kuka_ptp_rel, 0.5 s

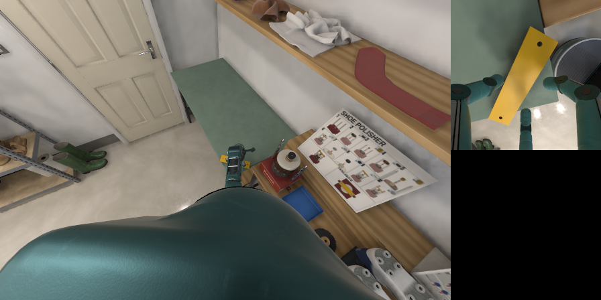R joints -11 18 61 -14 -41 -158, 535 68 56, 0 0 -100, -100 6 0, 65, tips 0 -46 152, 33 19 152, -33 19 151. Torso joints 830. Camera 96 19 929, 49 14 -86, 27 -96 0

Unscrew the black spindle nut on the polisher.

PTP_REL {A1 3.09, A2 -1.36, A3 20.10, A4 -7.54, A5 -23.16, A6 12.59}
GRIP(74.1)
SET_thumb({thumb_x 0.0, thumb_y 2.9, thumb_z 1.5})
SET_index({index_x -0.3, index_y -0.6, index_z 1.0})
SET_middle({middle_x -0.6, middle_y 0.4, middle_z 1.0})
